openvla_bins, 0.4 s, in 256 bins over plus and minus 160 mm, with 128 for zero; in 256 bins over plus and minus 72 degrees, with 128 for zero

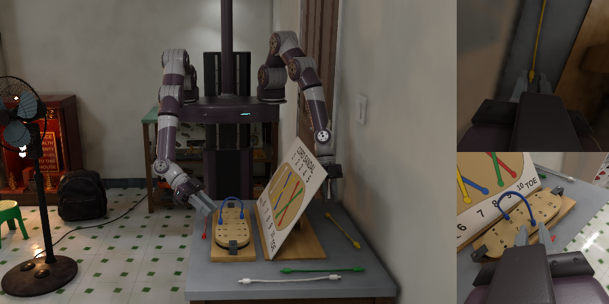R -60 189 1345, 71 61 -35, -58 22 -79, 24. L 357 168 1458, 7 99 -9, -98 6 -17, 24. Base. Camera 1433, -1 -96 -27

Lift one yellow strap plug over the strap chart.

128 128 128 128 128 128 65 128 139 130 128 128 128 65 128 128 128
